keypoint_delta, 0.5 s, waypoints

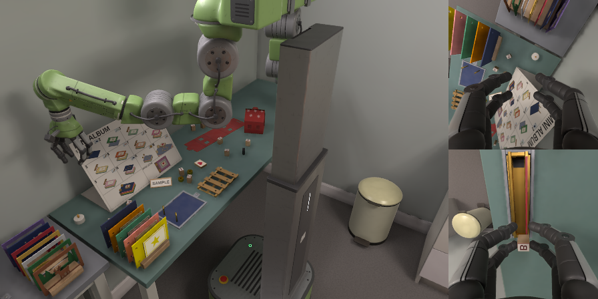R 378 850 1673, 0 100 0, -82 0 57, 17, tips 18 -16 147, 18 17 147, -18 17 146, -18 -17 147. L -503 631 892, 0 100 0, -98 0 20, 38, tips 18 27 147, 18 -27 147, -18 -27 147, -18 27 147. Base. Camera 925, -1 56 83, 100 2 0

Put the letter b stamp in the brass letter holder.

R499506496508498498508501497t500500500i500500500m500494499r500507498 L500500500495500501504500499t500500500i500500500m500500500r500500500 B500500500
